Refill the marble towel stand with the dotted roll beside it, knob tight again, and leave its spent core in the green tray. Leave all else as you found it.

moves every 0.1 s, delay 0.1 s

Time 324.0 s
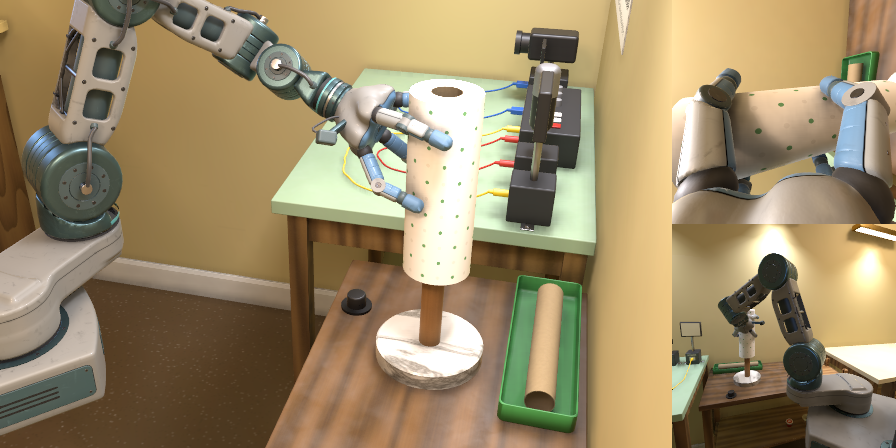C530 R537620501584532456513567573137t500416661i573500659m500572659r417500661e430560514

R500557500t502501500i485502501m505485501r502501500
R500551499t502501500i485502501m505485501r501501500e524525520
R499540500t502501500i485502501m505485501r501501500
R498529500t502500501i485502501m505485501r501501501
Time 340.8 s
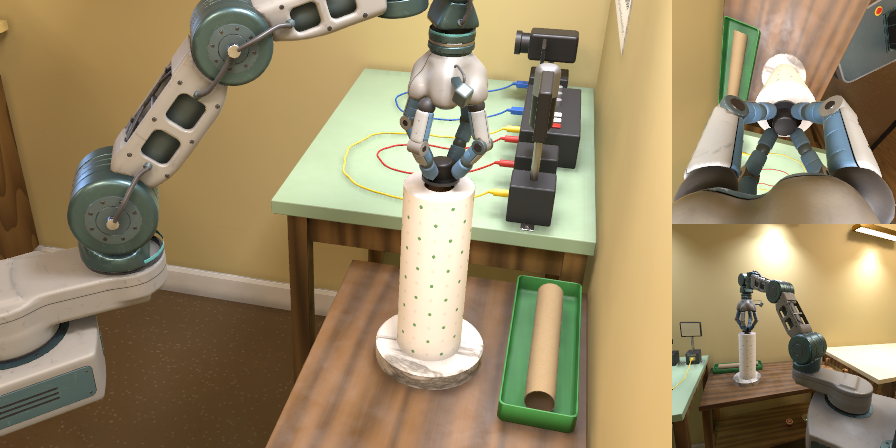C530 R538617501500600500426500567032t500474657i526500657m500525657r474500657e469569488

R500500500500550500500t500504500i498500500m500501500r505500500
R500500500500559500500t500499500m500498499r501500499
R500500500499561500500t500504498i491500496m500490496r508500496
R500501500499561500500t500509496i484500493m500482493r514500493
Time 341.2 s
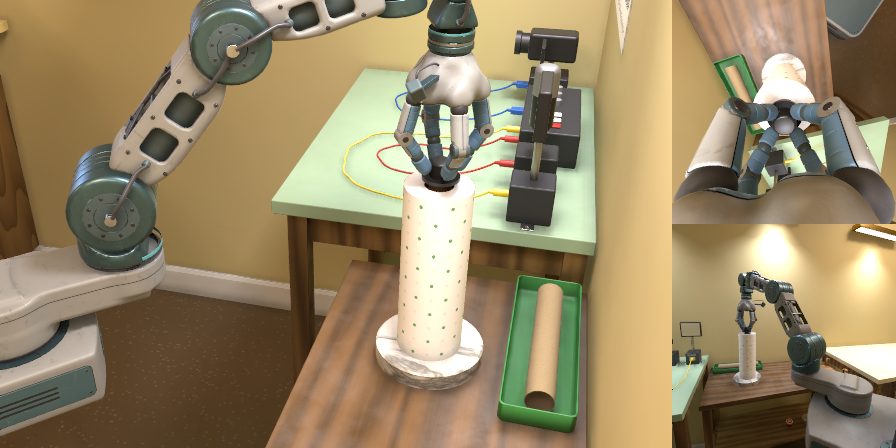C530 R538617501500600500487500599030t500475657i525500658m500525658r476500658e469570489

R500500500500561500500t500512494i481500490m500480490r518500491e499504508
R500500500501561500500t500511495m500481491
R500500500500560500500i482500491
R500500500500560500500
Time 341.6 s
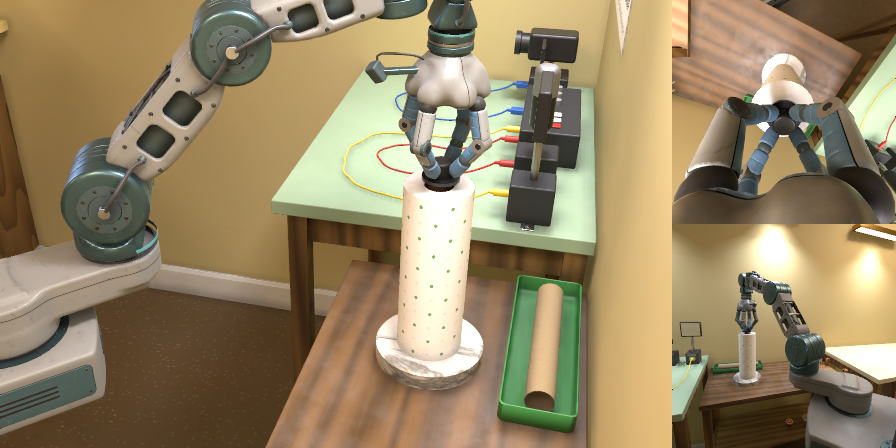C530 R538617501500600500570500572026t500477656i523500657m500523657r478500657e469571492

R500500500500561500500
R500500500500561500500e502507505
R500500500500560500500
R500500501500560500500
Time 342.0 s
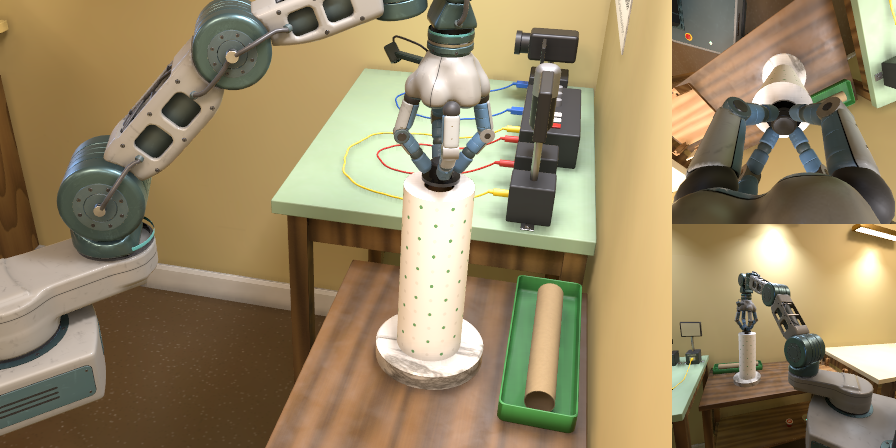C530 R538617501500600500600500491026t500477656i523500657m500523657r478500657e469573493

R500500500500561500500
R500500500500561500500
R500500500500561500500
R501500500500560500500
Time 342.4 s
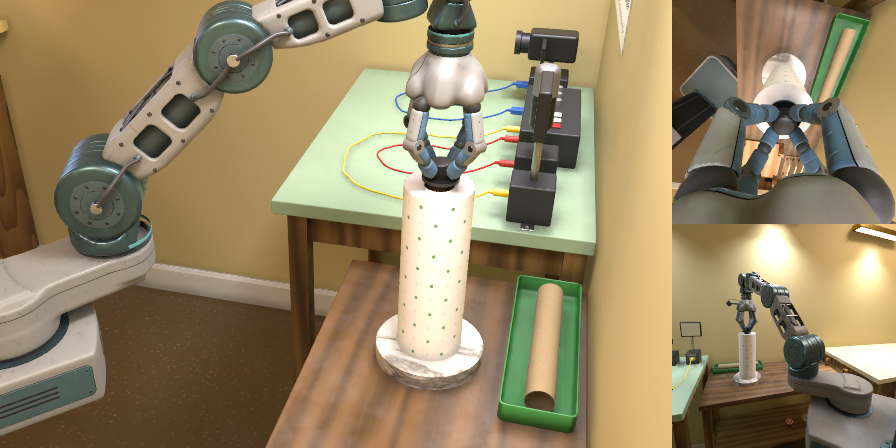C530 R538618501500600500556500417026t500477656i523500657m500523657r478500657e469574494

R501500500500560500500e502507503
R501500500500561500500
R501500500500561499500
R501500500500561499500
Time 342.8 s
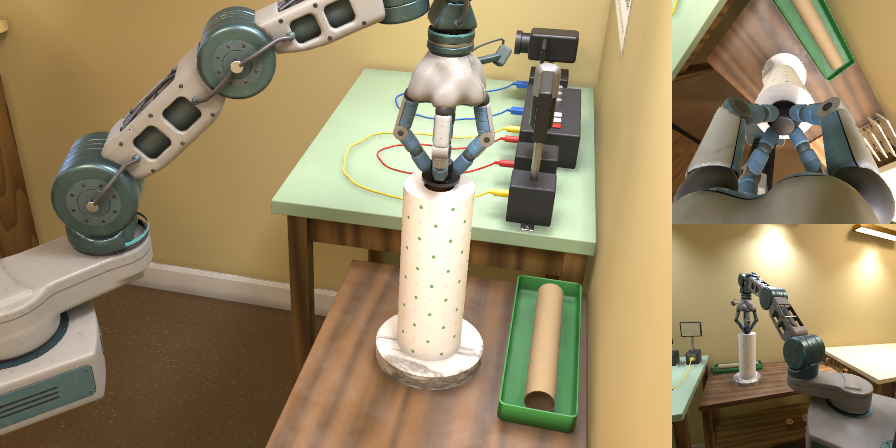C530 R538618501499600500470500405026t500477656i523500657m500523657r478500657e470576495

R500500500500557500500
R501500500500536500500
R501500500500513500500
hold
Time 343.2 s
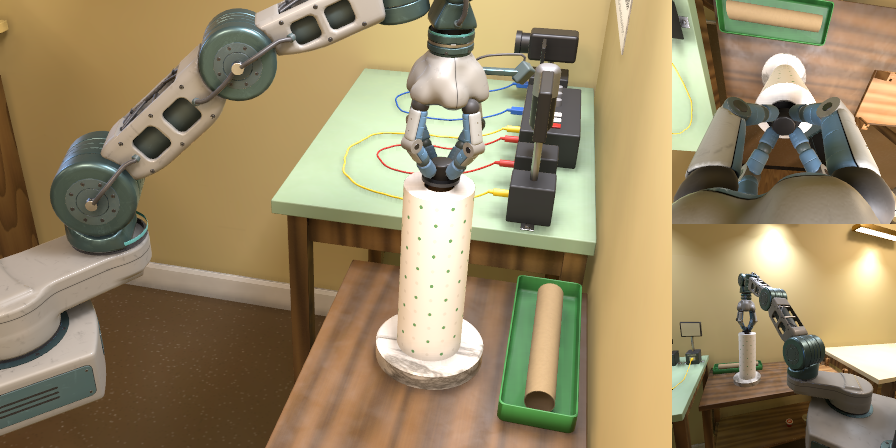C530 R538618501500600500418500442026t500477656i523500657m500523657r478500657e470577495

Rt500508496i485500493m500484492r514500493
Rt500506497i489500495m500488494r511500495
R501500500500498500500t500502499i496500498m500496498r504500498
R501500500500495500500t500499500i501500500m500501500r499500500
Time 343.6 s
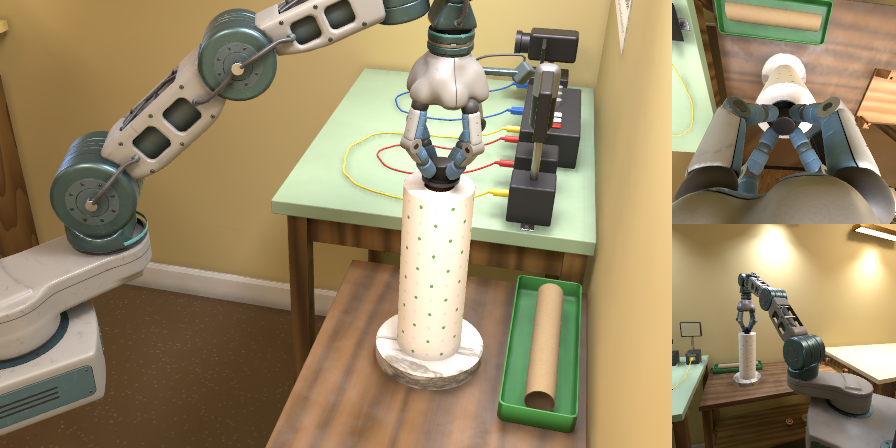C530 R538618501500600500418500442027t500477656i523500657m500523657r477500657e470577495

R501500500500489499500t500497500i503500500m500503500r497500500
R500500500500481499500t500495500i505500500m500504500r495500500e499501502
R500500500500465500500t500494501i506500500m500506500r494500500
R500500500500450500500r495500500
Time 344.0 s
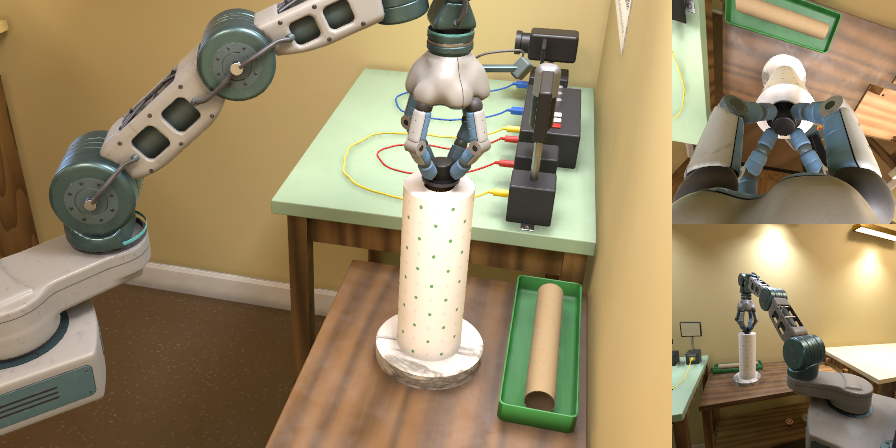C530 R538618501500600500433500426035t500473656i527500657m500527657r473500657e470577496

R500500499500442500500
R500500500500441500500
R500500500500441500500
R500500499500441500500e500498499
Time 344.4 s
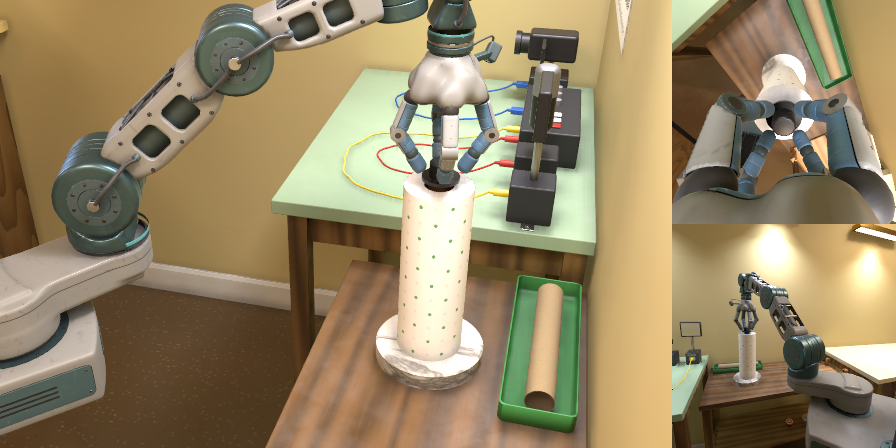C530 R538618501500600500499500400042t500470657i531500657m500531658r469500657e470575495

R500500500500441500500
R500500501500441500500
R500500500500440500500t500499500
R500500499500440500500
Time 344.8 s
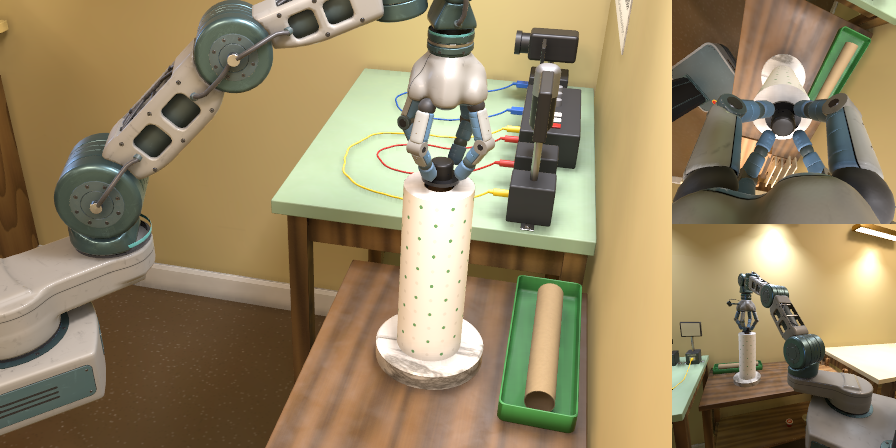C530 R538618501500600500583500444042t500470657i531500657m500531658r469500657e469574494

R500500500500441500500
R500500500500441500500
R500499500499441500500
R500499500499441500500e501499498
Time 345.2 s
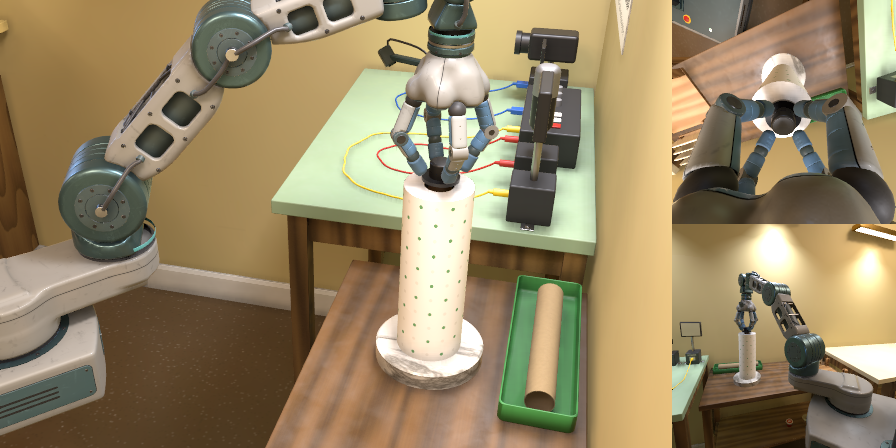C530 R538618501500600500596500527043t500469657i531500657m500531658r469500657e469572493

R500500500500441500500
R500500500500441500500
R500500500500441500500
R500500499500441500500
